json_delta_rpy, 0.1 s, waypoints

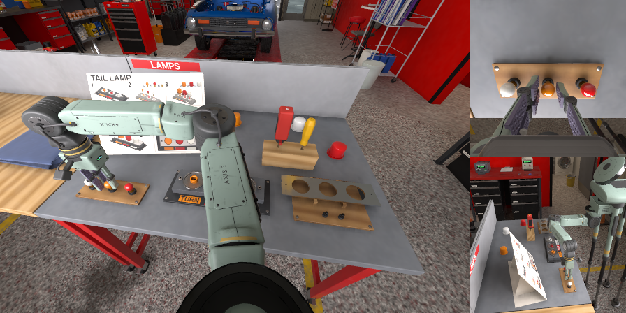R 526 459 45, 0 0 -100, -1 -100 0, 31. Base. Head 8 45. Camera 237 11 511, 70 9 -71, 13 -99 0

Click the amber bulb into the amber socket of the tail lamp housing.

{"arm": {"position": {"x": -0.4, "y": -0.6, "z": 0.5}, "rotation": {"roll": 0.2, "pitch": 0.1, "yaw": 0.7}, "grip": 0.00}, "base": {"forward": -0.5, "left": -0.3, "turn_left": 0.0}, "head": {"pan": 0.7, "tilt": -0.2}}
